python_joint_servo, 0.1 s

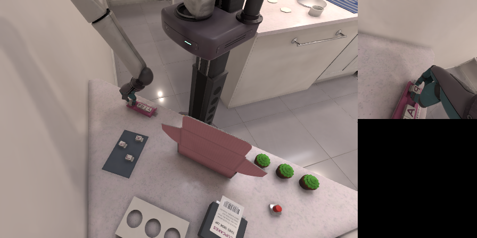R joints 22 85 13 116 44 -61 8, 349 -116 30, 0 0 -100, 38 -93 0, 8, tips 16 31 124, 16 61 125, 7 45 63, -10 43 56, -22 42 51. Torso joints 929. Base. Camera 513 475 693, -36 -44 -82, -78 63 1
arm.servo_j([0.377, 1.480, 0.225, 2.031, 0.773, -1.058, 0.140])
arm.gripper.move(0.008)
arm.move_thumb(0.016, 0.031, 0.124)
arm.move_index(0.016, 0.061, 0.125)
arm.move_middle(0.007, 0.045, 0.063)
arm.move_ring(-0.010, 0.043, 0.056)
arm.move_little(-0.022, 0.042, 0.051)
torso.move(0.929)
base.move(0.000, 0.000, 0.000)

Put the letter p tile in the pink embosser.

arm.servo_j([0.377, 1.481, 0.224, 2.030, 0.773, -1.059, 0.140])
arm.gripper.move(0.009)
arm.move_thumb(0.016, 0.029, 0.124)
arm.move_index(0.016, 0.063, 0.125)
arm.move_middle(0.006, 0.045, 0.063)
arm.move_ring(-0.010, 0.044, 0.056)
arm.move_little(-0.021, 0.041, 0.051)
